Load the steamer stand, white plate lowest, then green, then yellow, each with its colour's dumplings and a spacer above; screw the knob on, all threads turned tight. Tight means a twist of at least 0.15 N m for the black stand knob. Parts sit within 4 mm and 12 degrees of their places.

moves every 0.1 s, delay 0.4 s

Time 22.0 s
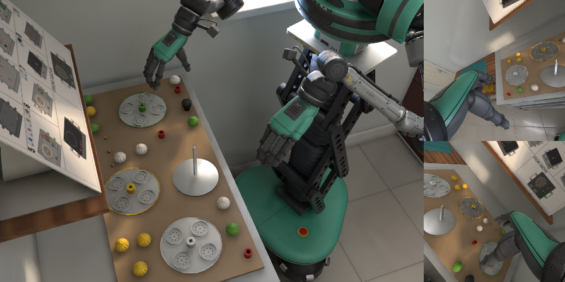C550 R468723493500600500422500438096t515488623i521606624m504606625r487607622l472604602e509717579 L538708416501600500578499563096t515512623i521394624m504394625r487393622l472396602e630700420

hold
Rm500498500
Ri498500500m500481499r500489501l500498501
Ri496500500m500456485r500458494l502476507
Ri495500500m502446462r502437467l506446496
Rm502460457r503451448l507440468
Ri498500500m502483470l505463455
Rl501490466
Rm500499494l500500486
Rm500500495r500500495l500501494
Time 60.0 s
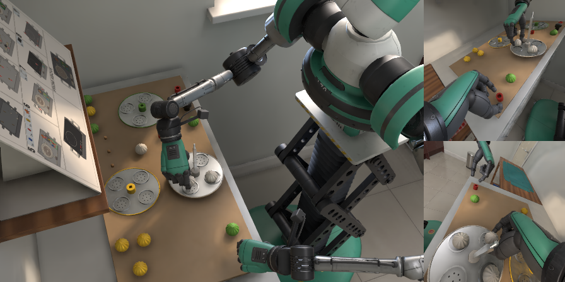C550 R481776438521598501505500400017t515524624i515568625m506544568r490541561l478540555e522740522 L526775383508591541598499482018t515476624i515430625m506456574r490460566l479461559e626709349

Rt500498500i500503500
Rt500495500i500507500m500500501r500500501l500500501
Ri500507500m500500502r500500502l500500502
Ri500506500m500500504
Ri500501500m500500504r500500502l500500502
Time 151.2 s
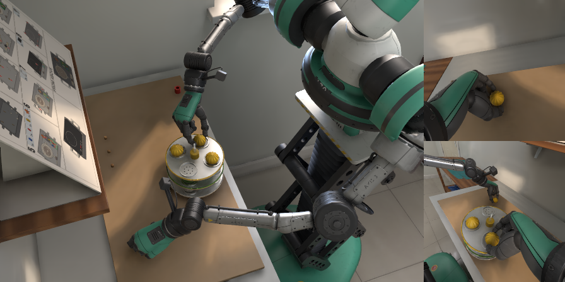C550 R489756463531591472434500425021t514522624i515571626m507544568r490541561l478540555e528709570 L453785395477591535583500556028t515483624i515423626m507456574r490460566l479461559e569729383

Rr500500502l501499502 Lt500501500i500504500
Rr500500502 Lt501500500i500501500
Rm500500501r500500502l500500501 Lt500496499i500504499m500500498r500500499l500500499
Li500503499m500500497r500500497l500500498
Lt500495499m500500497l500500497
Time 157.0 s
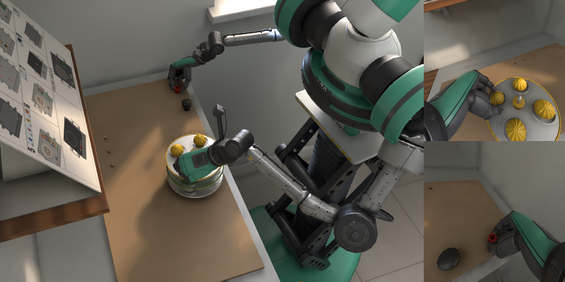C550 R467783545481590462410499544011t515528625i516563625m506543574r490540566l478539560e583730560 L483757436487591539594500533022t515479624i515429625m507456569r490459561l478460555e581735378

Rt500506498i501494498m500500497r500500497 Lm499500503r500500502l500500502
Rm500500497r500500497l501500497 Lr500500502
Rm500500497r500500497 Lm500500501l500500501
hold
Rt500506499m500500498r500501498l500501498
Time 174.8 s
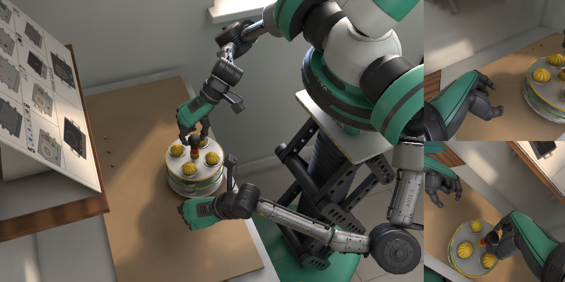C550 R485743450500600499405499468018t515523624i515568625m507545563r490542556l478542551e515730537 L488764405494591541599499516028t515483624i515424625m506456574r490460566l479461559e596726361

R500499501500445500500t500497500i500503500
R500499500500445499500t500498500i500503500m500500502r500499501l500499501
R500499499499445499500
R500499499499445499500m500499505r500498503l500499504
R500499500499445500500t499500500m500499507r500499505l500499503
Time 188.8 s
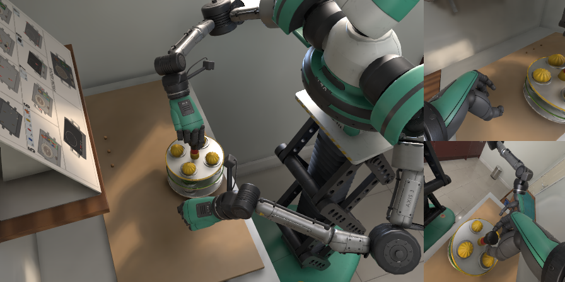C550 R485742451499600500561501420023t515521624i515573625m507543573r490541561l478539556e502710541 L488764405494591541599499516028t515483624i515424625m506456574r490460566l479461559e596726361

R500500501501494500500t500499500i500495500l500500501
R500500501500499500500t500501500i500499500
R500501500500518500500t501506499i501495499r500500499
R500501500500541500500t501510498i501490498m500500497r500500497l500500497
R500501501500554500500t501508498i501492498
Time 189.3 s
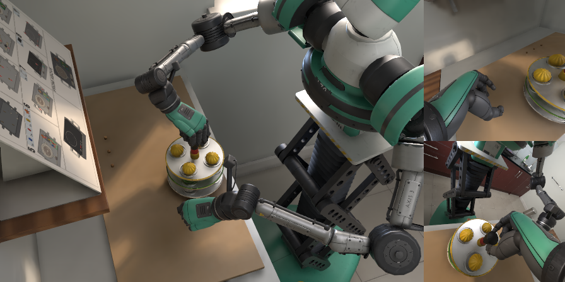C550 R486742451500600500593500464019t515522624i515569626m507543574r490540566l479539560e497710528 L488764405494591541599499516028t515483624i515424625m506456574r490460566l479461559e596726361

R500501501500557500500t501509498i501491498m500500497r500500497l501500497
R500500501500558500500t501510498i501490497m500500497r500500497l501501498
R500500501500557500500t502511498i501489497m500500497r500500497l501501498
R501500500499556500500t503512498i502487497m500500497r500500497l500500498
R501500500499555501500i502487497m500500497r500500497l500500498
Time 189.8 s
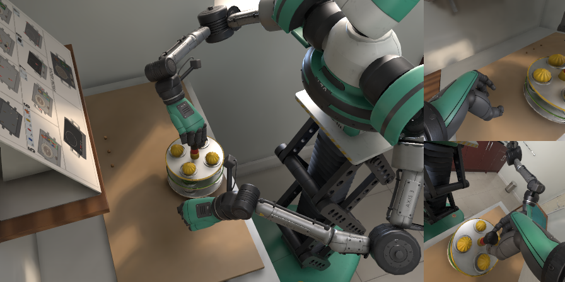C550 R485743451500600501540501409017t514524624i515568625m507544571r490540563l479539556e503711543 L488764405494591542599499516028t515483624i515424625m506456574r490460566l479461559e596726361

R501500500499555501500m500500497l500500498
R501500500500556500500m500500497r500501498l500501498
R501500500500558500500
R500500499500557501500t503510498i501490498m500501498
R501499499500540501500t501504499i500496499m500501500e495521466
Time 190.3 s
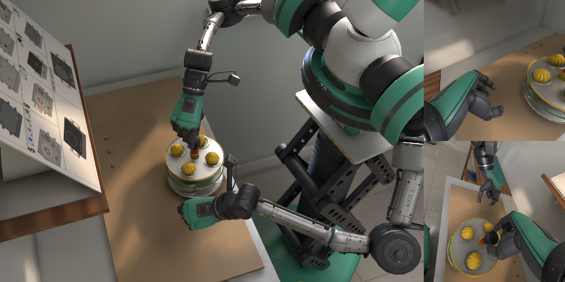C550 R485743451500600500453500412016t514525624i516568625m507544566r490540559l479540553e509709554 L488764405494591541599499516028t515483624i515424625m506456574r490460566l479461559e596726361

R501498499500517501500t500501500i500501500m500500501r500499501l500499501
R500499499500487500500t500499500i500501500
R500499500501461500500t501499500i501502500
R500499501501448500500t501498500i500502500
R500499501500444500500i500502500
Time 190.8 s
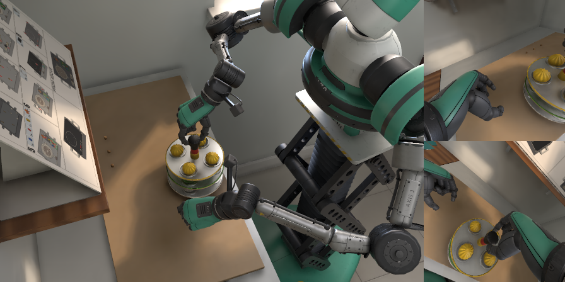C550 R485743451500600500405500468018t514524624i515569625m507544564r490541558l478541552e508720541 L488764405494591541599499516028t515483624i515424625m506456574r490460566l479461559e596726361

R500500500499444500500t500498500m500500501r500500501
R500499499499444500500i500501500m500499503r500500502l500500501
R499499499499444499500m500499505l500500502
R499499500499443499500m500500506r500500502
R500499500499443499500t501500500m500500505r500500502l500500502
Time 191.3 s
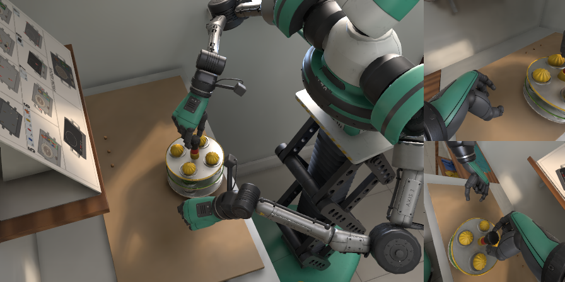C550 R486743451500600501471501404022t514521624i516572625m507544566r491540559l478540553e509708554 L488764405494591541599499516028t515483624i515424625m506456574r490460566l479461559e596726361

R501499500499444499500m499501504r500500502
R501499500500444500500r500500502l500500502
R501500500501445500500t500502500i499499500r500501504l501499504
R500499499501460500500t500505500i499495500m500500501
R500499500501481500500
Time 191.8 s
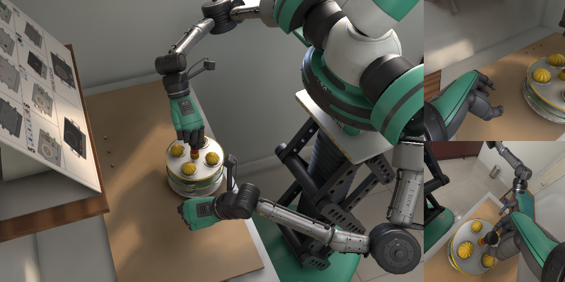C550 R485742451500600500558500419022t515521624i516573625m506543573r491540562l478540556e502710542 L488764405494591541599499516028t515483624i515424625m506456574r490460566l479461559e596726361

R501500501500493500500t500505500i500495500
R501500501500498500500t500499500i500494500
R500501500501516500500t500504499i501495499
R500502500501540500500t501510498i502491498m500500497r499500498l500500498
R499501501500554500500t502515496i502488496r499500497l501500497
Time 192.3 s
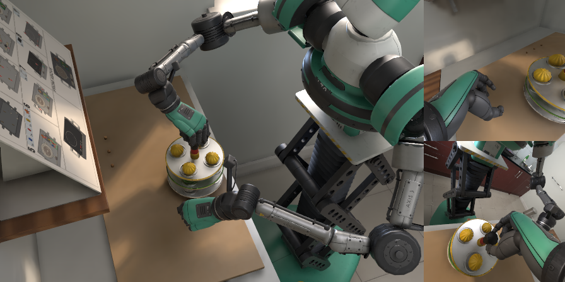C550 R486742451500600499593500464018t515524625i515569626m506543574r491541566l479539560e497710528 L488764405494591542599499516028t515483624i515424625m506456574r490460566l479461559e596726361

R500500501499557500500t502514497m500500497e518494549
R500500501499557500500t502514497i501488497m500500497r500500497l501500497
R500500500499557500500i501487497m500500497r500500497
R500500500500556500500t503513497m500500497l500500498
R500500500500555501500m500500497r500500497l500500498
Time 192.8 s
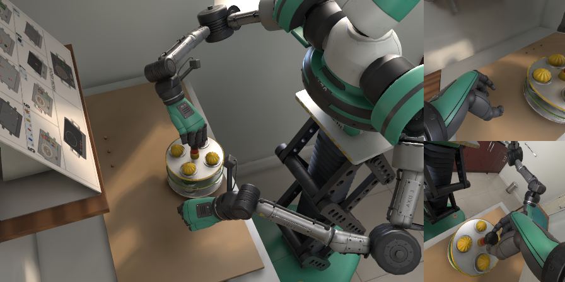C550 R485742451500600501551501414016t514525624i516568625m506544571r490540563l479539557e503710544 L488764405494591542599499516028t515483624i515424625m506456574r490460566l479461559e596726361

R500500500500555501500
R500500500499556501500m500500497r500501497l500501498
R500500500499557501500
R500500500500557500500m500500497r500501498l500501498
R500500500500541500500
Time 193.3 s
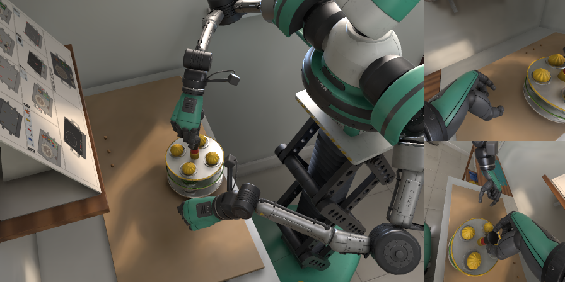C550 R485743451500600501446501416016t515525624i515568625m506544566r490540559l479539554e508707555 L488764405494591541599499516028t515483624i515424625m506456574r490460566l479461559e596727361

R500500499501519501500
R500500500501505501500m500501499r500501499l500501499
hold
Rt502512497i501489497
R500499500t501505499i501495499
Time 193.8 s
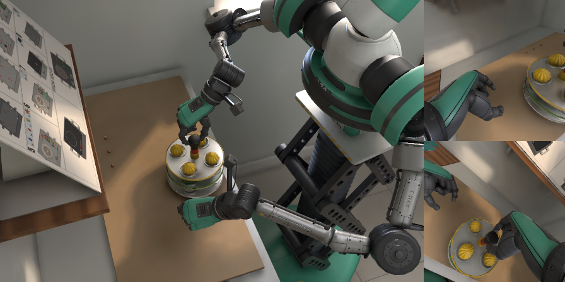C550 R485743451500600499405500468016t515525624i515567625m506544563r490541557l478540551e507718541 L488764405494591542599499516028t515483624i515424625m506456574r490460566l479461559e596727361

R500499500501501500500t499500500i501500500m500499500r500499500l500499501
R500499500500486500500t499499500i500501500
R500499499500463499500t500498500i500502500
R501500501500448500500t500498500i500502500
R501500501500444500500t500497500i500503500
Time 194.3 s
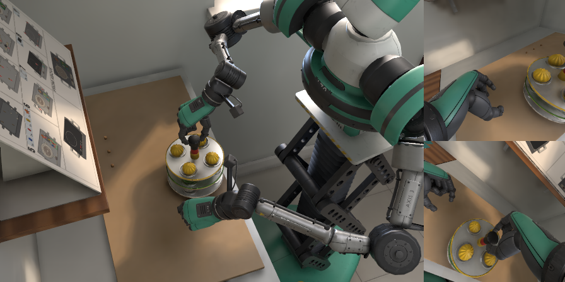C550 R485743451500600500405500467018t515524624i515569626m506544562r490541556l478541551e507719541 L488764405494591542599499516028t515483624i515424625m506456574r490460566l479461559e596727361

R500499501499444500500t500498500i500503500m500500501r500500501
R499498500499445499500t500499500
R499498499499446499500m500500502r500500501l501500501
R500499499499445499500m500500506r500498503l501499504
R500500499499444500500m500500506r500499506l501499503
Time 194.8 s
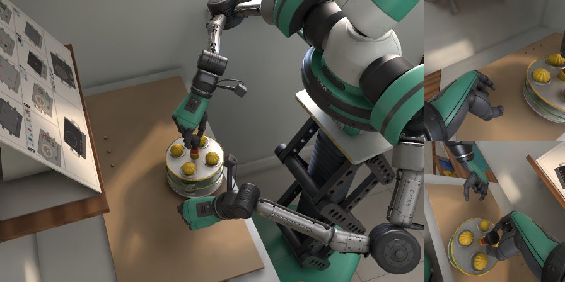C550 R486743451500600501469501405023t515520624i515573626m506544563r490541557l478540552e508707555 L488764405494591541599499516028t515483624i515424625m506456574r490460566l479461559e596727361

R500500500499444500500m500500506
R501500500500444500500m500500505l500500504
R501499500500444500500t500501500i500499500m500500505r500501504
R501499500501456500500t500505500i500494500m500500503l500500504
R500499500501477500500
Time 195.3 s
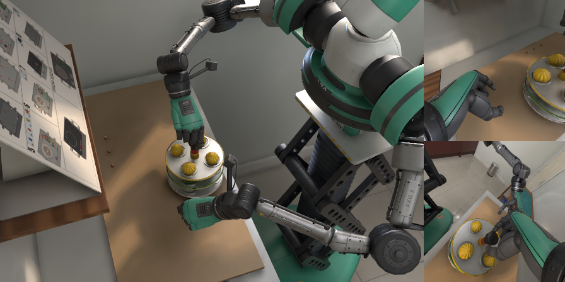C550 R486742451499600500555500416023t515520624i515573626m506544570r490540562l479539555e502709543 L488764405494591541599499516028t515483624i515424625m506456574r490460566l479461559e596727361

R500500500501492500500t500505500i500494500
R500500501501497500500t500501500i500498500
R500501501500512500500t500506499i501494499m500500499r500500499l500500499
R500501500500535500500t500511498i501489497m500500497r500500497l501500497
R500501500500551500500t501513497i501486496e516498545
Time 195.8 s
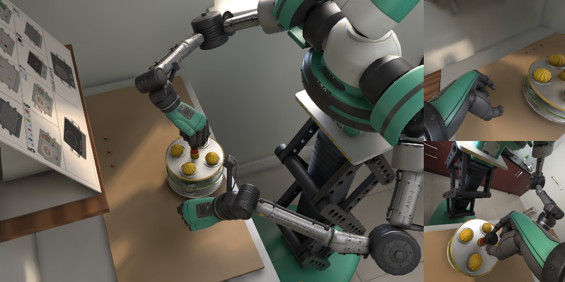C550 R486742451500600500593500464018t515523625i515569626m506543574r490541566l478539560e497710528 L488764405494591542599499516028t515483624i515424625m506456574r490460566l479461559e596727361

R500501501500557500500m500500497r500500497l501501497
R500501501500557500500t502514497i502487497m500500497r499500497
R499501501499557500500m500500497l500500498
R499500500499556501500i502486496m500500497r500500497l500500498
R500500500500555501500
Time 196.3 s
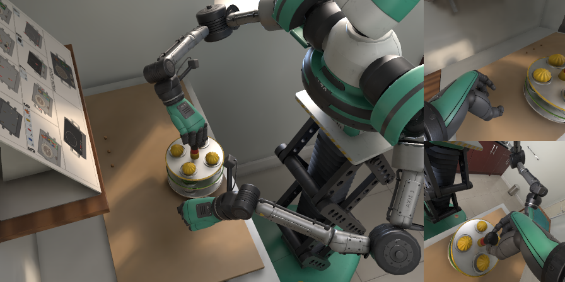C550 R486742451500600501554501416016t515524624i515568625m506543571r491541563l479540557e502709543 L488764405494591541599499516028t515483624i515424625m506456574r490460566l479461559e596726361

R500501500500555500500t501513497m500500497r500501497l500501498
R500501500499556500500
R500500500500557501500m500500497r500501498l500501498
R500500500500558501500
R500500500500546501500t500506499i501493499m500500499
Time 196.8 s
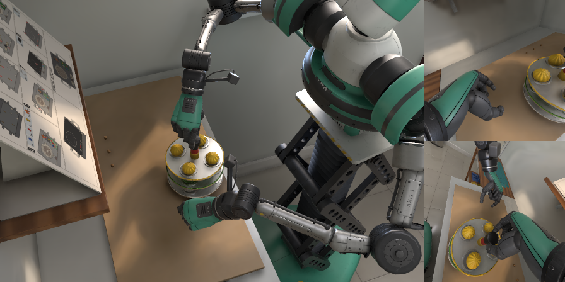C550 R485743451501600500449501414016t515525624i515568625m507543566r490541558l479541553e508706555 L489764405494591542599499516028t515483624i515424625m506456574r490460566l479461559e596726361

R500499500500525501500t500501500i500500501m500500501r500500501l500500501
R500499501501496500500t500499500i500501500
R500499501501468500500t501499500i500501500
R500500501501450500500t501498500i500502499m500500501
R501500501500444500500t500497500i500503500
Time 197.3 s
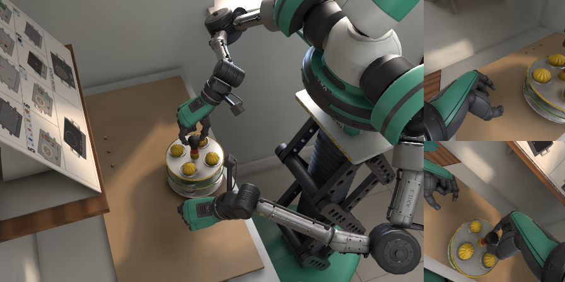C550 R486743450500600499405499468018t514523625i514569626m507543564r490541558l478541552e507718541 L488764405494591542599499516028t515483624i515424625m506456574r490460566l479461559e596726361

R501499500500444500500
R500499499499445500500
R499499499499445500500
R499499500499445499500m500500503r500500502l501499502
R500499500499444499500i500501500m500500506r500499505l500499504
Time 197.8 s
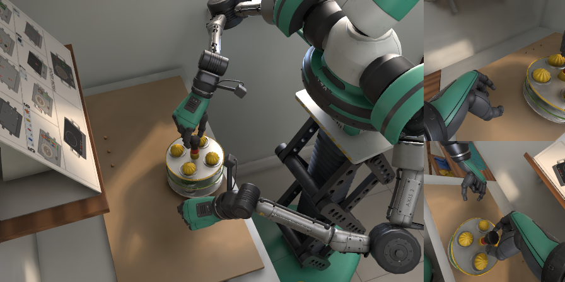C550 R486743451500600501456501410022t515521625i514572626m507543565r490541558l478541553e508707555 L488764405494591541599499516028t515483624i515424625m506456574r490460566l479461559e596726361

R501499499500443499500m500500506l500500503
R501499499500443500500m500500505r500499505l500500503
R501499499500444500500r500500502
R500500500500454500500t500506500i500493500m500500502r500500502l501498503
R500500500501473500500
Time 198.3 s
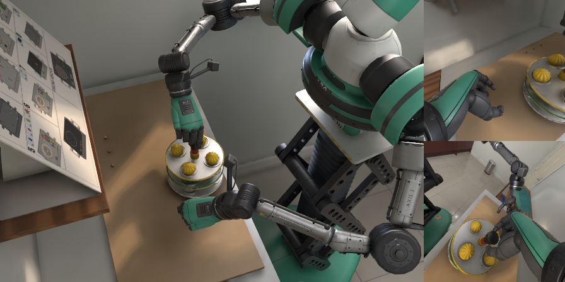C550 R486742451500600500560500420024t515520625i514574626m507543571r490540563l478541556e502708544 L488764405494591541599499516028t515483624i515424625m506456574r490460566l479461559e596726361

R501500501501489500500t500505500i500493500
R501499501501496500500t500502499i501496499
R500500500500508500500t500507498i501492498m500501499l500501499
R500501500500531500500t501512497i502488497m500500497r500500497l500500498e507499527
R500501501500549500500t501514497i502486497m500500497l501500497
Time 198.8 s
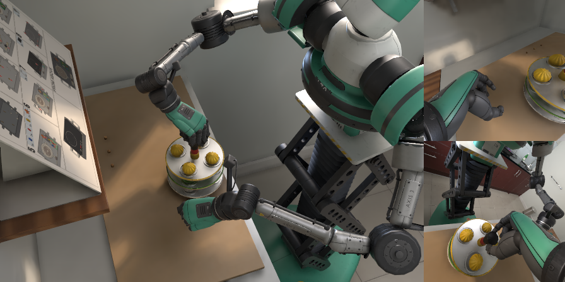C550 R486742451500600500593500464018t515523625i514569626m507543574r490540566l479539559e497709529 L488764405494591541599499516028t515483624i515424625m506456574r490460566l479461559e596726361

R500500501500556500500m500500497r500500497l501500497
R500500501500557500500t503513497m500500497r500500497
R500500500499557500500m500500497l500500498
R500500500499556500500i502486496m500500497r499500497l500500498
R500500501499555500500
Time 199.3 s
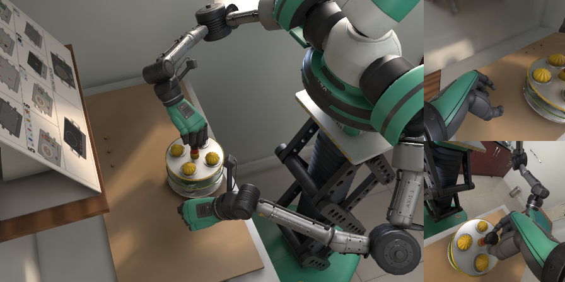C550 R486742451500600501549501413016t513525624i515568626m507543570r491540562l479539556e501708543 L489764405494591542599499516028t515483624i515424625m506456574r490460566l479461559e596726361

R500501501500555501500m500500497r500501497l500501498
R500500501500556501500e503517492
R500500500500558500500
R500500500500558500500t505512497m500501498r499501498l500501499
R500500501500550501500
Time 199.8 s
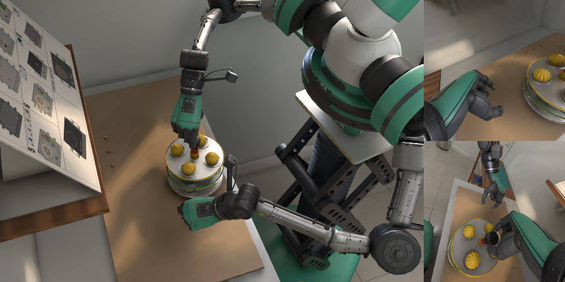C550 R486743451500600500453500411016t513525624i516568626m507543566r490540558l479540553e508705556 L488764405494591542599499516028t515483624i515424625m506456574r490460566l479461559e596726361

R500499501500529501500
Rt506513498m500501499r500502499l500501499
hold
hold
Rt507513497i501489497
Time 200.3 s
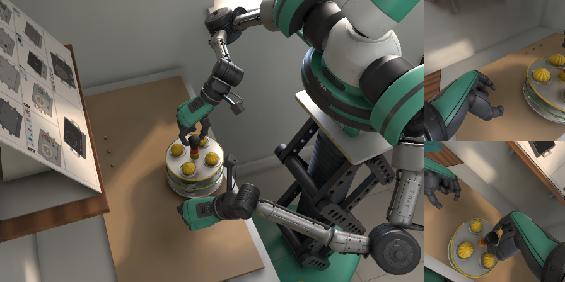C550 R485743451500600499405500468016t512525624i516567625m507545563r490542556l478541552e507718542 L488764405494591542599499516028t515483624i515424625m506456574r490460566l479461559e596727361

Rt506505500i500499501m499497508
Rt504490503i501516503m498502534r500499502l500499501
R500500500t501474502i504529501m498529556r500499504l501498502
Rt499469499i507532498m500554550r500499506l501498506
Rt499476497i503518497m501553526r500498507l501499504
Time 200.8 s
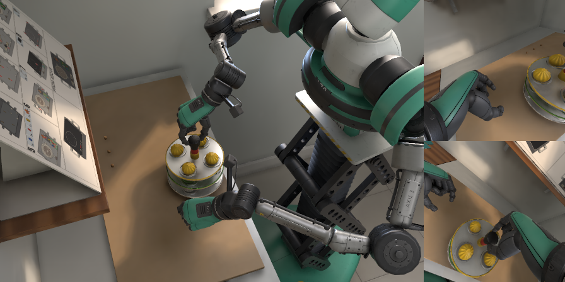C550 R485743451500600499405500468017t513525624i516568626m507544564r490543556l478542551e507718541 L488764405494591541599499516028t515483624i515424625m506456574r490460566l479461559e596727361

Rt500486496i504510497m501542511
Rt500493498m501520500r500499503l500500502
Rm501509500r500500502
Rm500504500l500500502
Rl500500502
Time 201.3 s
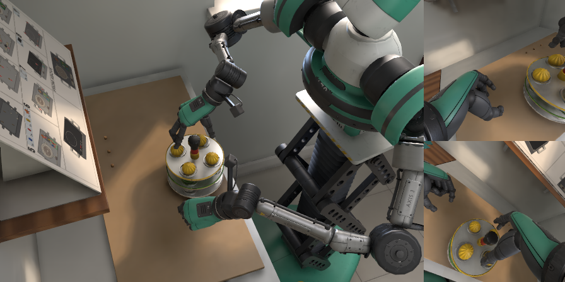C550 R485743451500600500405500469096t515490624i523602625m506601625r490540564l479540556e507718541 L489764405494591541599499516028t515483624i515424625m506456574r490460566l479461559e596727361

R501499500501492500500t500509502i500498500m500495500
R500499500501473500500t500512501i500492500m500489500
R500499500500456500500t500512501i500491500m500488500
R501499501500450500500t500511500m500488500
R501499501499449500500t500511500i500493499m500488500
